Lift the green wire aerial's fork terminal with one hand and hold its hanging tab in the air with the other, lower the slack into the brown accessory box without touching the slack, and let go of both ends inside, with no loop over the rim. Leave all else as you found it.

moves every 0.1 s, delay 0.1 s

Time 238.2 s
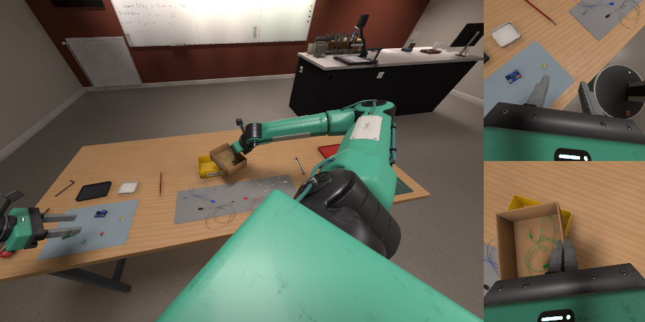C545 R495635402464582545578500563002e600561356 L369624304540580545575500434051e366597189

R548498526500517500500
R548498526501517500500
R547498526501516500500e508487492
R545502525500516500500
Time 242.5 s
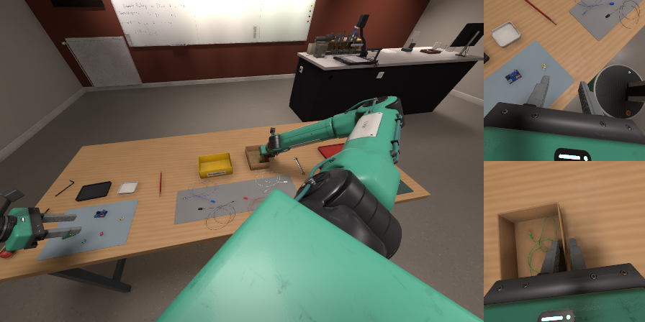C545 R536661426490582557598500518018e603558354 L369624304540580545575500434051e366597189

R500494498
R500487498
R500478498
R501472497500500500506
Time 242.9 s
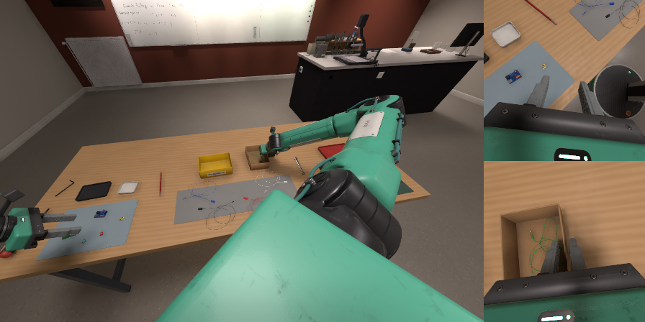C545 R536660426490582557598500518018e604556353 L369624304540580545575500434051e366597188

R501469492
R502468486500500500512
R504466476
R505465468500500500510
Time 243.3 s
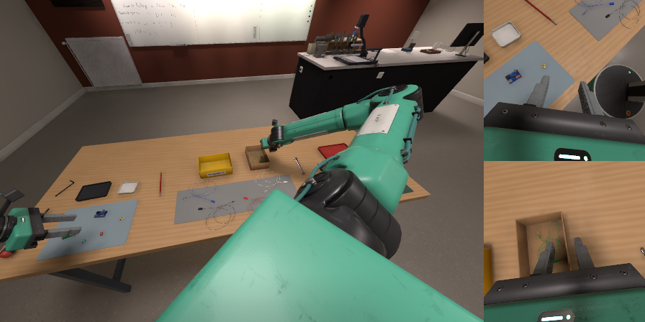C545 R536648424490582557598500518034e607547350 L369624304540580545575500434051e366597189

R506467467
R506471470500500500504
R504479478
R502487486
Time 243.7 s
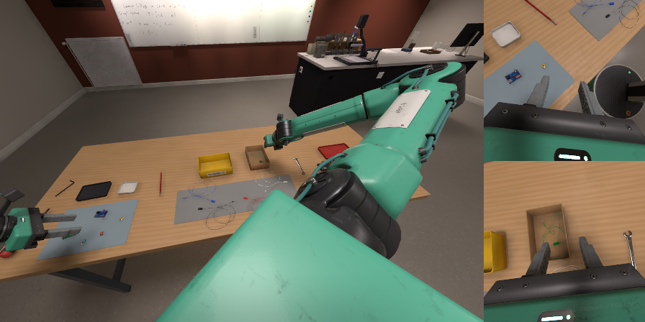C545 R539633411490582557598500518050e612533342 L369624304540580545575500434051e366597189

R501494493
hold
R500499499
hold
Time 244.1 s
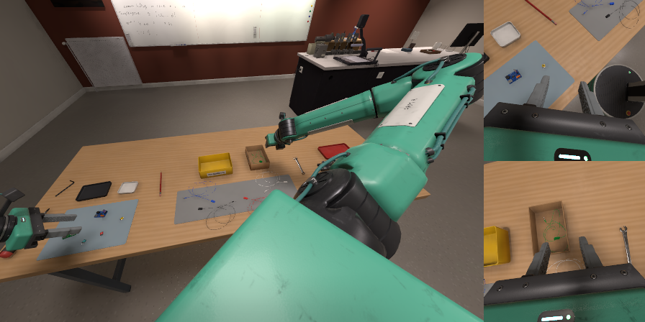C545 R540629406490582557598500518050e613530339 L369624304540580545575500434051e366597189

hold
hold
hold
hold
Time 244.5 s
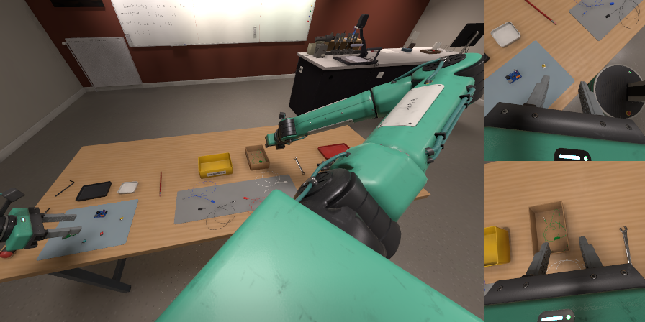C545 R539629406490582557598500518050e613530339 L369624304540580545575500434051e366597189

hold
hold
hold
hold
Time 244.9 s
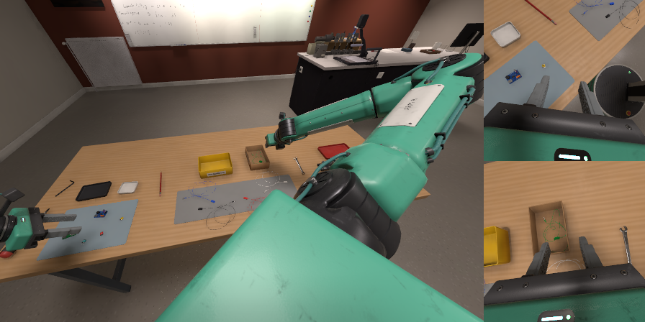C545 R539629406490582557598500518050e613530339 L369624304540580545575500434051e366597189

done
